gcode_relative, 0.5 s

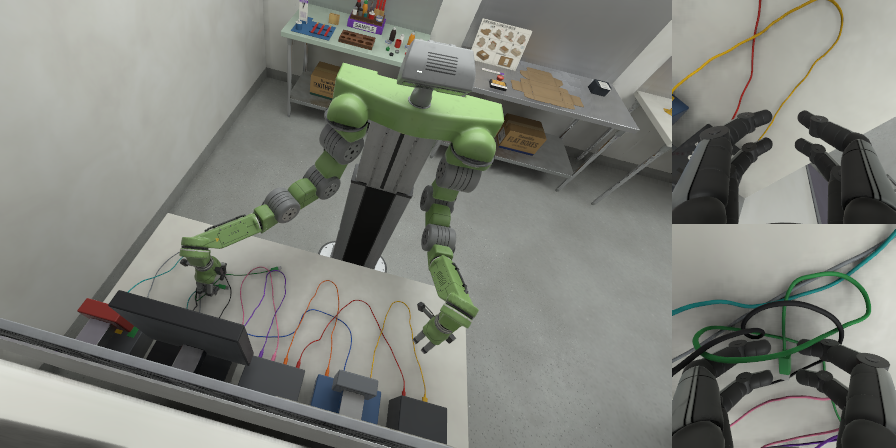R 504 -516 26, 0 6 -100, -100 -4 0, 25, tips 19 -20 131, 18 21 131, -18 20 131, -18 -20 131. L 529 244 134, 3 4 -100, -77 64 0, 28, tips 19 22 146, 18 -21 146, -18 -21 146, -18 21 146. Base. Camera 893 -119 1124, -59 -2 -81, -23 96 14

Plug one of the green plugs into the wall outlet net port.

T1 G91 G1 X0.0 Y-0.5 Z-18.5 A-5.1 B-0.4 C0.5 S24.8
T2 G91 G1 X0.0 Y0.0 Z0.0 A0.0 B0.0 C0.0 S28.5
